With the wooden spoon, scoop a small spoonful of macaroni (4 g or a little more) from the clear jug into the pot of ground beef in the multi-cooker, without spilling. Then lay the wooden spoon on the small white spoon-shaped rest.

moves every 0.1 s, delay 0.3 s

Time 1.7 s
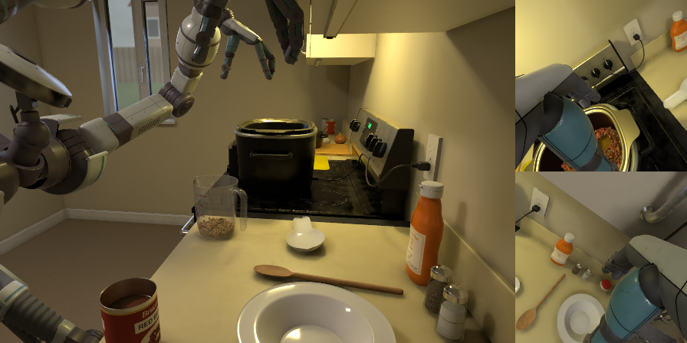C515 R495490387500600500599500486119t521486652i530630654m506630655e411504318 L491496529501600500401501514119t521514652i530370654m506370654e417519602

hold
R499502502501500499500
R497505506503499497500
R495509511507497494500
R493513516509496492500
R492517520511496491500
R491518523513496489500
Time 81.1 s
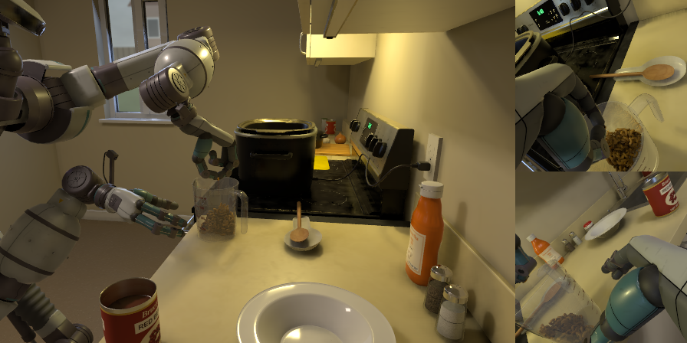C515 R449583449587539531533500406119t522486651i530629654m506630654e333637394 L474562459500600500417500444000t524453634i528432635m509445582e450474553

hold
hold
hold
hold
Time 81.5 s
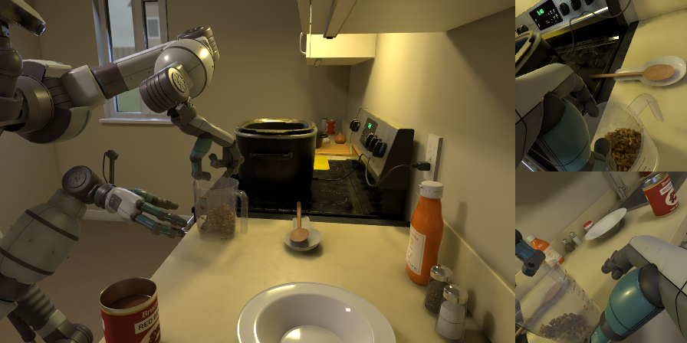C515 R449583449587539531533500406119t522486651i530629654m506630654e333637394 L474562459500600500417500444023t524472633i525412635m509445592e450474553

hold
hold
hold
hold
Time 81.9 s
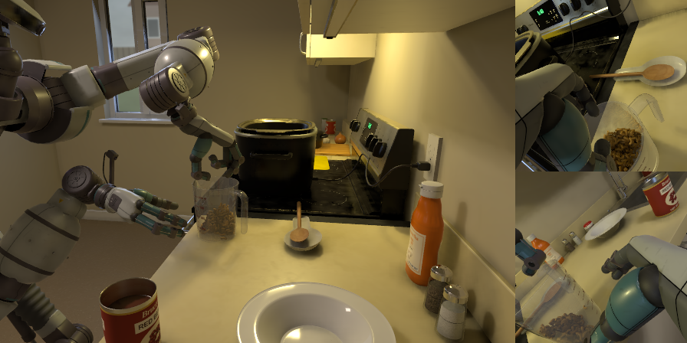C515 R449583449587539531533500406119t522486651i530629654m506630654e333637394 L474562459500600500417500444024t524472633i525411635m509445593e450474553

L500494500
L500487500e495489501
L500478500
L500471499
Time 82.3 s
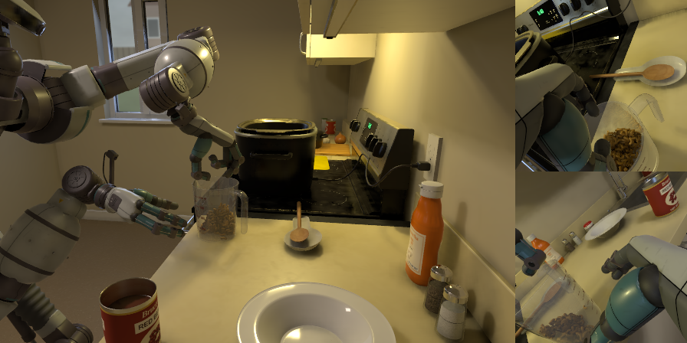C515 R449583449587539531533500406119t522486651i530629654m506630654e333637394 L474562459500600500417500444024t524472633i525411635m509445593e450474553

L500466500
L500464500e489483505
L500466500e489482504
L500470500
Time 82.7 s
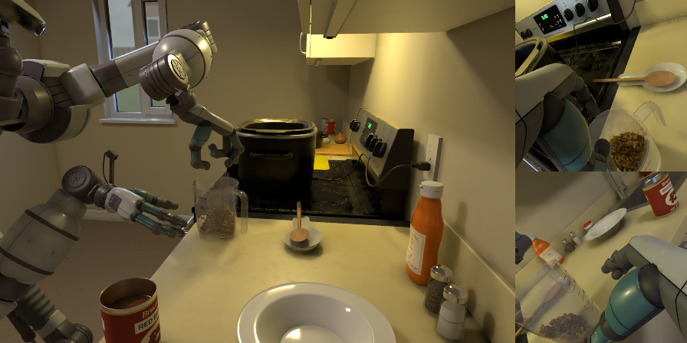C515 R449583449587539531533500406119t522486651i530629654m506630654e332637394 L474554459500600500417500444024t524472633i525411635m509445593e448469554

L500477500
L500486500
L501492500
hold
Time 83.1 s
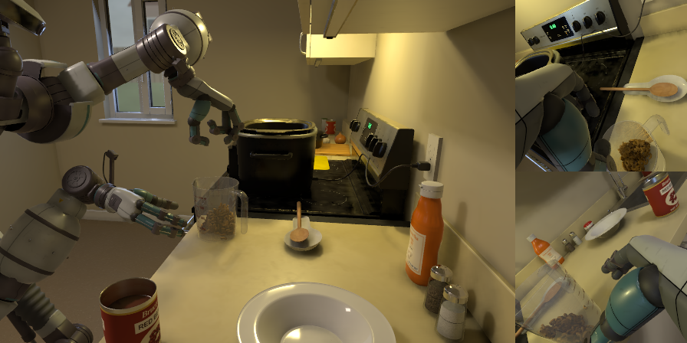C515 R449583449587539531533500406119t521486651i530629654m506630654e332637394 L474538459500600500417500444024t524472633i525411635m509445593e443462556

L500500500
hold
hold
hold
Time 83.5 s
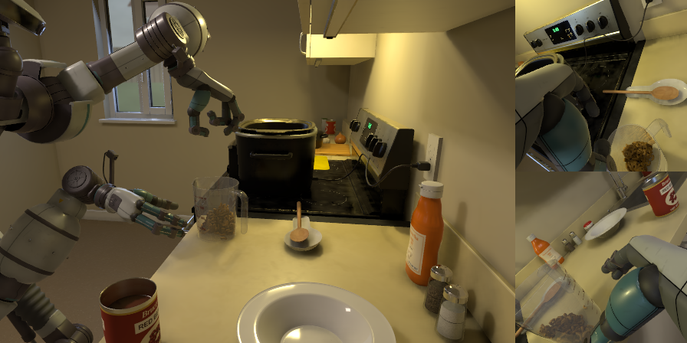C515 R449584449587539531533500406119t521486651i530629654m506630654e332637394 L474535459500600500417500444024t524472633i525411635m509445593e442461556

hold
hold
hold
hold
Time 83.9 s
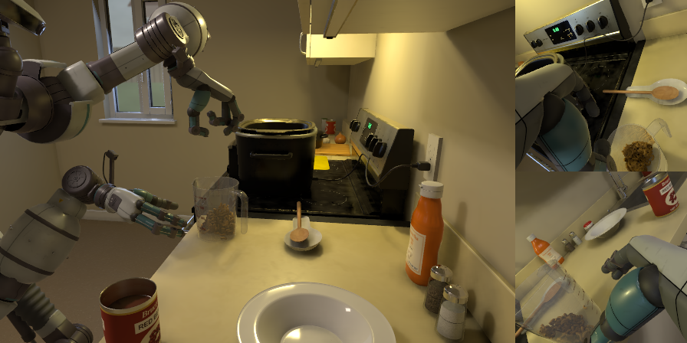C515 R449583449587539531533500406119t522486651i530629654m506630654e332637394 L474535459500600500417500444024t524472633i525411635m509445593e442461556

hold
hold
hold
hold
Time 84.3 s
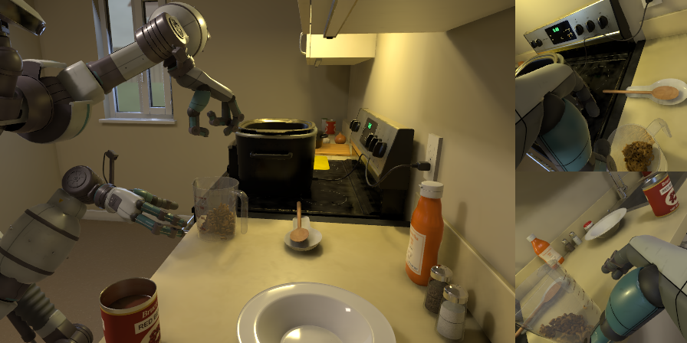C515 R449583449587539531533500406119t522486651i530629654m506630654e332637394 L474535459500600500417500444024t524472633i525411635m509445593e442461556

hold
hold
hold
hold
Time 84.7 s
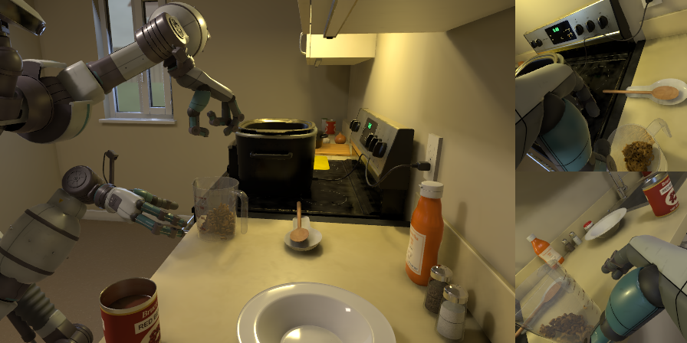C515 R449583449587539531533500406119t521486651i530629654m506630654e332637394 L474535459500600500417500444024t524472633i525411635m509445593e442461556

hold
hold
hold
hold
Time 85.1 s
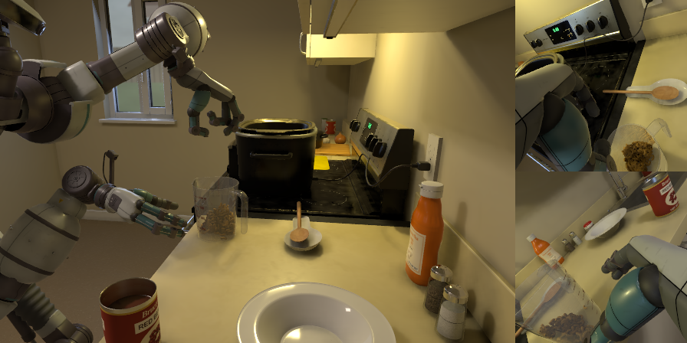C515 R449583449587539531533500406119t522486651i530629654m506630654e332637394 L474535459500600500417500444024t524472633i525411635m509445593e442461556

hold
hold
hold
hold
